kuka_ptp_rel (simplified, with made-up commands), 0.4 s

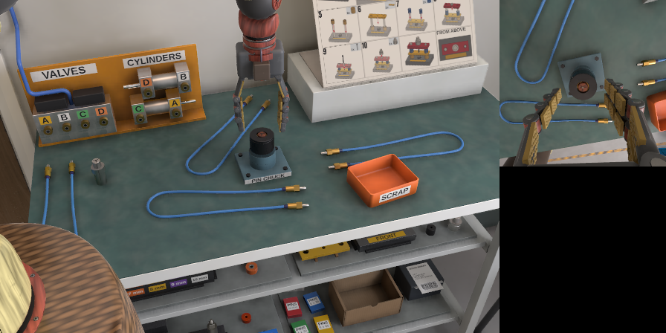R joints 55 44 27 66 0 43 146, 429 -576 980, 0 0 -100, -37 -93 0, 74. Torso joints 405. Camera -434 -155 1651, 70 -32 -64, -44 -90 -3

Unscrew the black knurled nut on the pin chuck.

PTP_REL {A1 -0.01, A2 0.25, A3 -0.09, A4 -0.20, A5 0.03, A6 0.20, A7 1.25}
